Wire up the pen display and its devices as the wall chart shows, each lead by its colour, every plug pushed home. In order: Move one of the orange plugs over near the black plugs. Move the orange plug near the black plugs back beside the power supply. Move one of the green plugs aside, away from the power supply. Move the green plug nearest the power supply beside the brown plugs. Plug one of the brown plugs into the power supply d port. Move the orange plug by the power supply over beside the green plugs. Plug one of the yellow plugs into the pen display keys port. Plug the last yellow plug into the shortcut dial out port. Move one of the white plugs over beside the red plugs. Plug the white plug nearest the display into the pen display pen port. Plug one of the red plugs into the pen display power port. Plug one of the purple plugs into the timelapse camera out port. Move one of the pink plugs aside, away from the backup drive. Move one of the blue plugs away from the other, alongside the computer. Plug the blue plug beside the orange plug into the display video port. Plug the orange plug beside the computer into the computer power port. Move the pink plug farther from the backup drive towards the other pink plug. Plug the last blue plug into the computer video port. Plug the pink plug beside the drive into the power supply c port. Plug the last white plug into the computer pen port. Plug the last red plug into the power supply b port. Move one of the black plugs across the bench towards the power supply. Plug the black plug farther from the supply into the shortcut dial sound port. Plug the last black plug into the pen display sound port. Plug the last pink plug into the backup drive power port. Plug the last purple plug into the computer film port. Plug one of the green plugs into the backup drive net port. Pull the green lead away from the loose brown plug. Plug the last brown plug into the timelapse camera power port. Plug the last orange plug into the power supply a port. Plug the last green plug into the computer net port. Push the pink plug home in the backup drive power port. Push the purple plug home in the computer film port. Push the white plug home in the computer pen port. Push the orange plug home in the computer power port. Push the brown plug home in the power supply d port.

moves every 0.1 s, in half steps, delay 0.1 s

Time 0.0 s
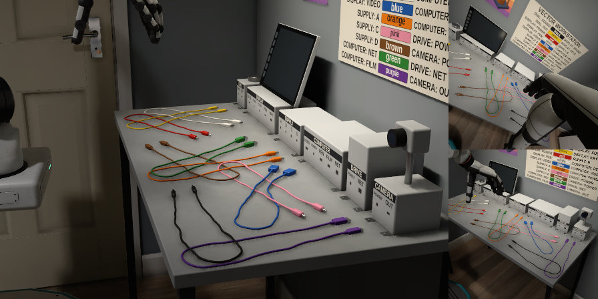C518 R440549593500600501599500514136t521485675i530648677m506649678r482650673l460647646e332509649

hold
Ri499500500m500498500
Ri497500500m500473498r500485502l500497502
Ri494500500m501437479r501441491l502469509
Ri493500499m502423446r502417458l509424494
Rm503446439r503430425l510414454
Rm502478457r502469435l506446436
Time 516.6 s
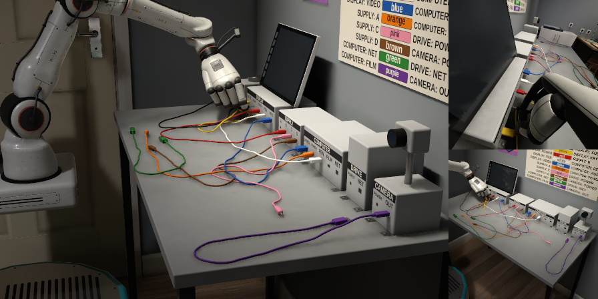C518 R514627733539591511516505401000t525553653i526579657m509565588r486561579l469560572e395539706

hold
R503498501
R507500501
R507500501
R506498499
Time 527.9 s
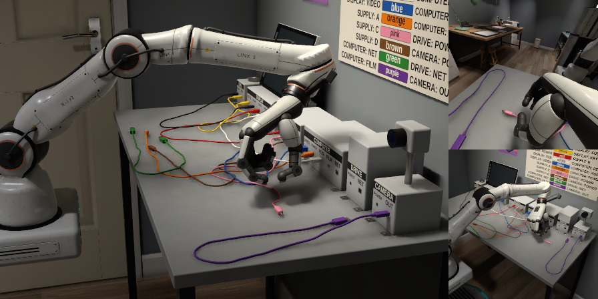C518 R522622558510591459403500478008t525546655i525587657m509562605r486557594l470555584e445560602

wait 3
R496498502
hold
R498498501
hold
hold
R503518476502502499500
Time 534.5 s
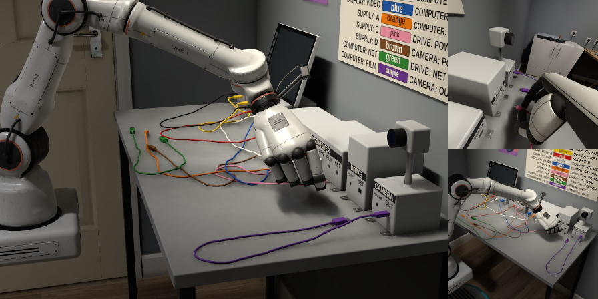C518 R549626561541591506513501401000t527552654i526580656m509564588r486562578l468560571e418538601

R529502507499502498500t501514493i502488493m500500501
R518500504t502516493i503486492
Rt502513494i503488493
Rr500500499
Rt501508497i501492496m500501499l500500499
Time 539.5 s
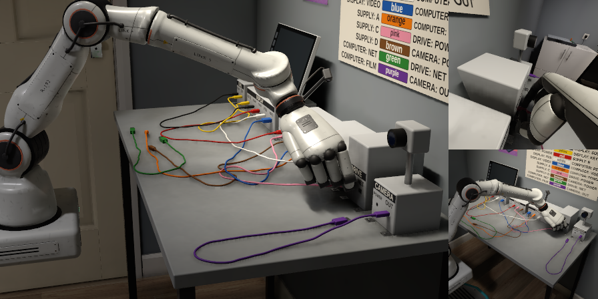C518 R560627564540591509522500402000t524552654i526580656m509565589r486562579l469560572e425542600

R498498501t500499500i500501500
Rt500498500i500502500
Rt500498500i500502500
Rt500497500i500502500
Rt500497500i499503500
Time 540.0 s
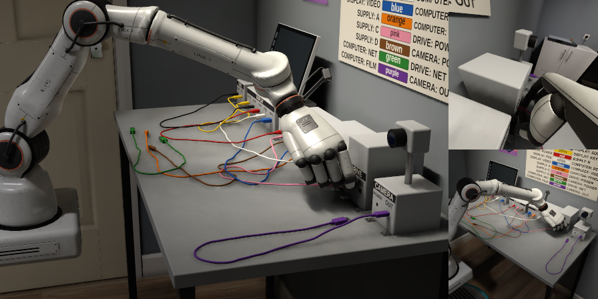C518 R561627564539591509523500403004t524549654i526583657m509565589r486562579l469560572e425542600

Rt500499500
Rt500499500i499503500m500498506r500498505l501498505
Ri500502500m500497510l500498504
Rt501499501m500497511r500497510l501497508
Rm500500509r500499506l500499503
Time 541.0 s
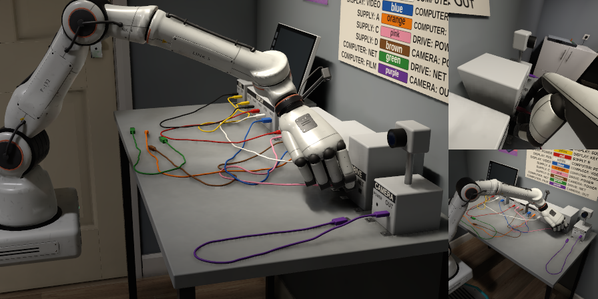C518 R558624563539591509523500403010t525544655i525589657m509561605r486559592l470555584e421540600

R421438463501496497500
R422466440501492497500i499500500
R454492414502486499500r500499501
R489506399501482502500
R502520403501484502500
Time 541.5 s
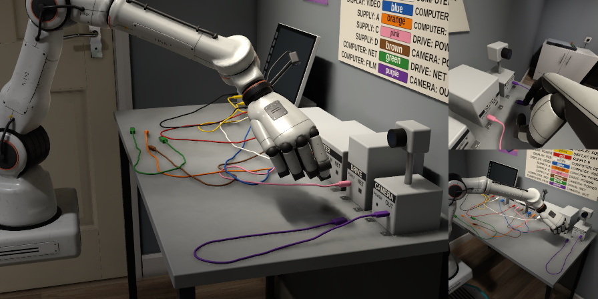C518 R544616545540591514532500405011t524543655i525590657m508562605r486557594l469555585e408534596

R502524424500488500500
R499524448499492498500
R500520466499494498500
R499512482
hold
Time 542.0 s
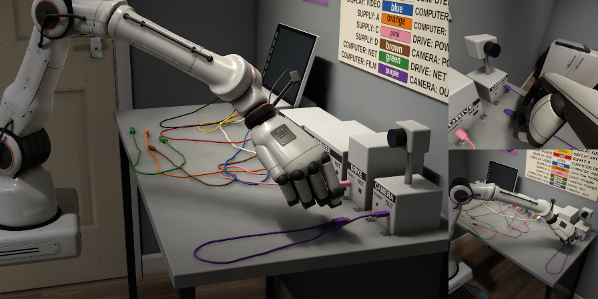C518 R545622532539590518540501408011t525543655i525590657m508562605r486557594l469555585e412537589

hold
hold
R519520510501506502500
R539540518501510502500
R538546516501510502500
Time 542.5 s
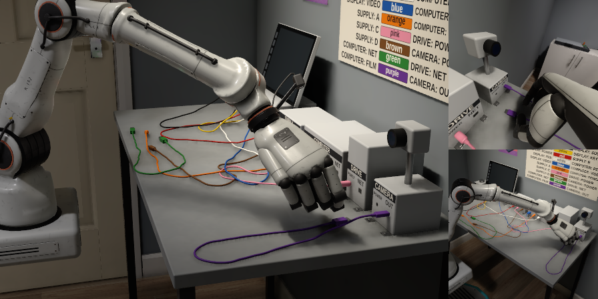C518 R549626533539591516536501407011t525543655i525590657m508562605r486557594l469555585e417539589

R524536510
R509528504
R502524504
R499518503500502500500
R498512501
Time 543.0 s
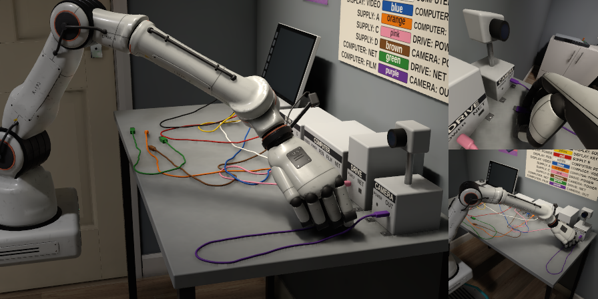C518 R553635535539591515534502406011t525543655i525590656m508562605r486557594l469555585e422542588

hold
hold
Rt500505500i501496500
hold
Ri500496500
Rt499502500i500496500
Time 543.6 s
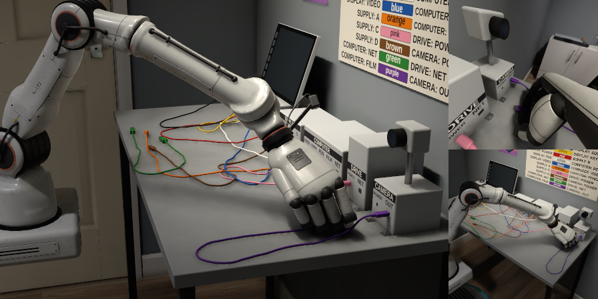C518 R553635535539591515533502406005t525547654i526586656m508561605r486557594l469555585e422542588

Ri500496501
Rt499502501i500496501
Rt500503501i500499501
Rt500506497i501493497m500500498r500500498l501500498
Rt501514493i502485492m500500496r500500496l501501496
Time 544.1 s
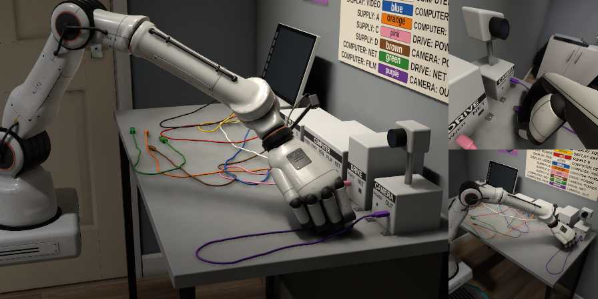C518 R553635535539591515533502406001t525550655i526583657m508561605r486557593l470555584e422542588

Rt502521489i504479488m501500495r500500496
Rt502520490m500500495r500500496l501501496
Rm500500495r500500496l501501496
Rm500500496r500500496
Rm500500496r500501496l500501497
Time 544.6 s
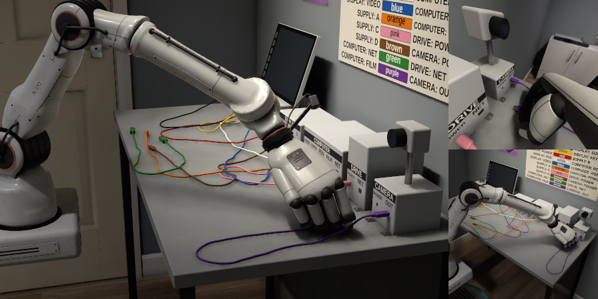C518 R553635535539591515533502406000t525550654i526582656m509561597r486557586l470557578e422542588

Rm500500496r500501496l500501497
R492486502500494500500t502520490m500500496r499501496l500501497
R482456505500486500500m500501496r499501496l500501497
R467436520502476499500
R454448545502470499500t502521489m500502498r500502498l500501498
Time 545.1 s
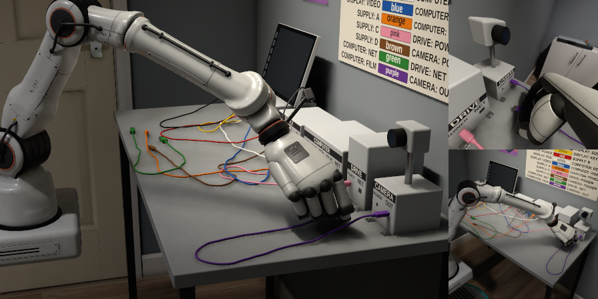C518 R549628537537591519543502410000t525550654i526582656m509562591r486558581l469559573e416538589

R448466564500468500500t502519491i504481490m500502498
R449476578501470502500t502521489i504480488r500502499
R452480587503480501500r499502499
R458488595504496503500i498481488
R468494592504510503500t506520489
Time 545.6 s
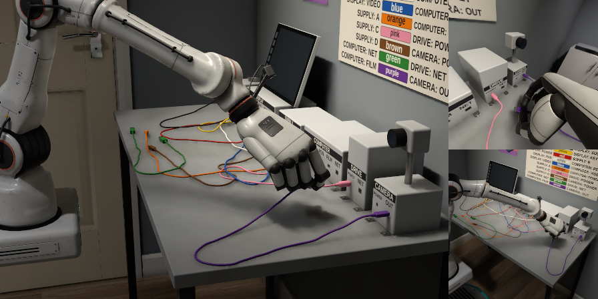C518 R536622558533591526559502419001t522551655i528581657m509564589r485561579l469560572e400531597

R482498576502520504500
R492502561503526505500
R495504562503532505500
R494504565502534504500
R493502567501532502500
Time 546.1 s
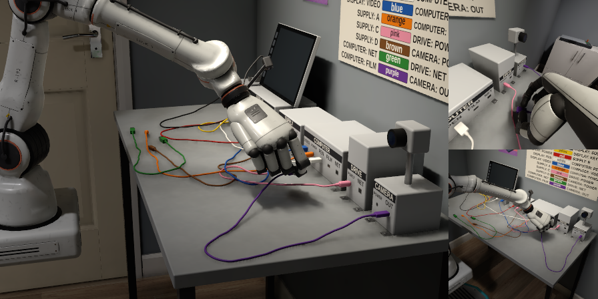C518 R533622576537591519536504407000t523551655i529581657m509564589r485561579l469560572e397529604

R495502562504530503500
R496502548504526503500
R498502535501518502500
R499500519501508502500t506521489
hold
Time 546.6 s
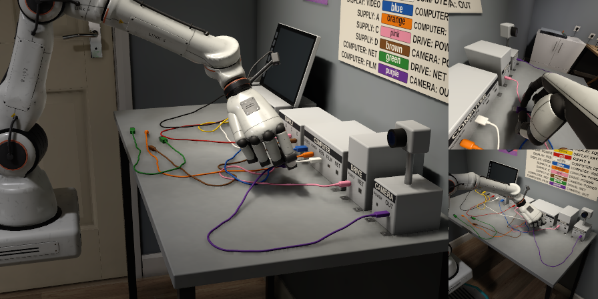C518 R532623587539591512517506402000t523551655i529581657m509564589r485561579l469560572e400530607

Rt506520490i500481489
Rt506515492i500485491m500500499r500501499l500500499
R498498501500500500500t504511494i496489493m500500498r500501498
Rt504509495i494490494m500500499r500501499
Ri499491495
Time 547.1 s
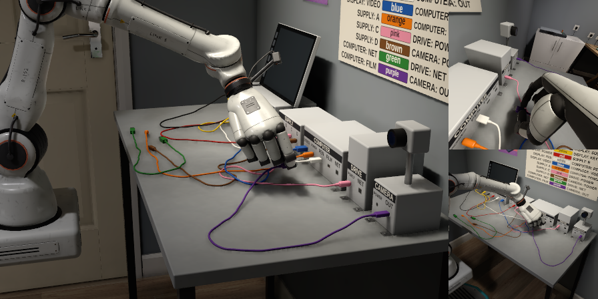C518 R532623587538591512517506402002t526550655i526581657m509564587r486562578l468560571e400530607

Ri502492496m500500501
R499500498
R509512491499500498500
R524530478494498494500
R532534478494496494500
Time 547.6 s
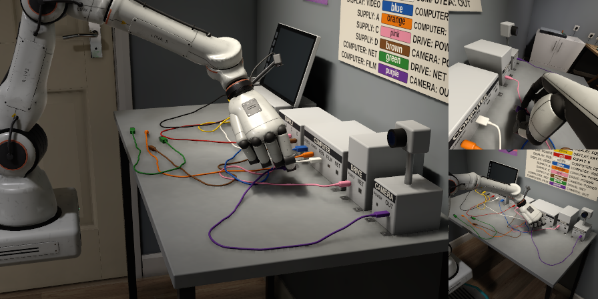C518 R535626585540591511518504402001t527550655i526581657m509564588r486562578l468560571e403531607

R531526490t501511495i501491495m500500501r500500501l501500501
R527518499t501513494i501489494
R520516503t502516492i502487492
R513510502t502515493i503488493
R505510502t499511495i502490495m500500499r500500499l500500499
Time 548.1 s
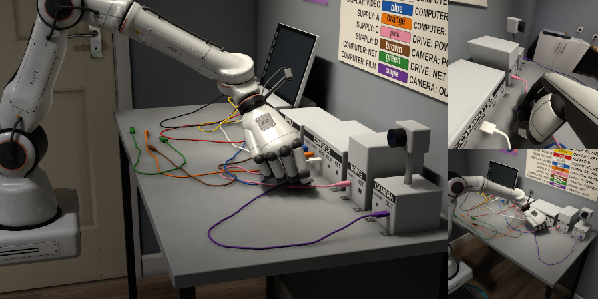C518 R541632584541591511519503402001t527550655i526581657m509564589r486562579l468560572e410534607

R501506502499500498500
Rl501500500
hold
hold
Rm500500501
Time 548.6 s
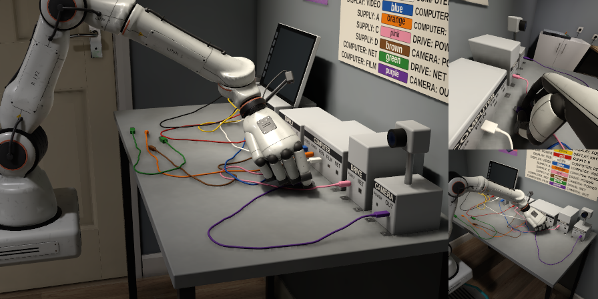C518 R542633585541591510519502402001t526550655i526581657m509564588r486561579l469560572e411534607

Rt500510495i502491495m500499503r500499502l501499502
Rt499504497i500497497m500499508r500496504
Rt499499499i500502499m500498514r500495509l501498506
Rt499498500i499504500m500499512r500498508l501497510
Rt499497500i499504500r500499506
Rm500500503r500500503l500499506
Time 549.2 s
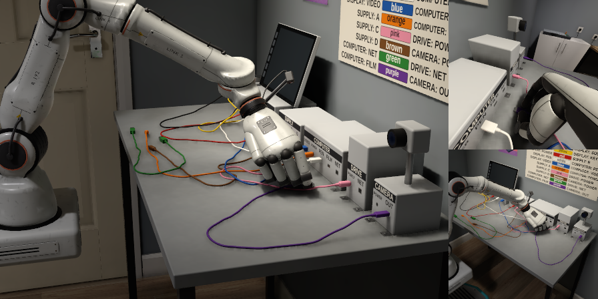C518 R542633584541591510519502402003t524549654i525584657m509562603r486557588l470556580e411534607

Rt500499500m500500502r500500503
Rr500500503
Rr500500503l501500501
Ri500499500
hold
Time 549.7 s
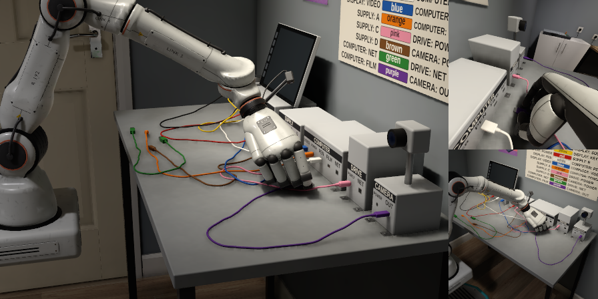C518 R542633584541591510519502402005t524548654i525586656m509562605r486557593l470556585e411534607

hold
R496504500
R494510501
R496512500
R498510501
hold
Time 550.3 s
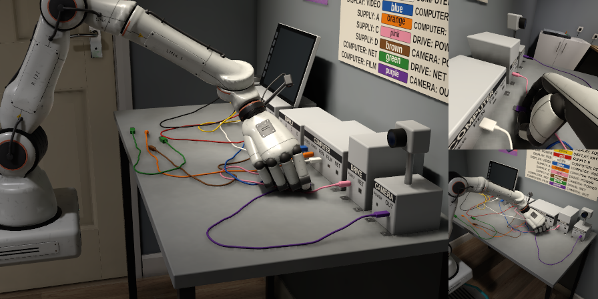C518 R541635585541590510519502402005t524548654i525585656m509562605r486557593l470556585e411534607

R498504501
hold
Ri500500501
Rt500502501i500498501
Rt500504501i500496501
Rt500504500i500495500
Rt500500499i500499500
Rt501508496i502492496m500500498r500501498l500500498
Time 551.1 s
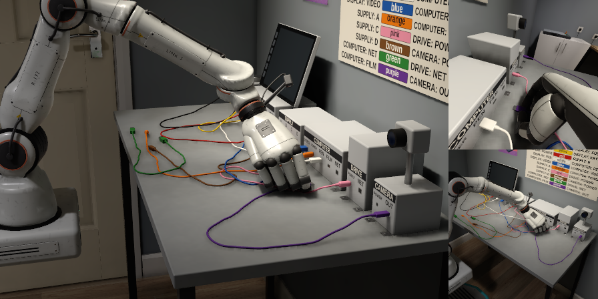C518 R541635585541590510519502402002t525550655i525583657m509562605r486557593l470556585e411534607

Rt502516493i503485492m500500495r500500496l500500496
Rt503521490i504480489r500500496l501500496
Rt502520490m500500495r500500496l501501496
Rm500500496r500500496l501501496
Rm500500496r500501496
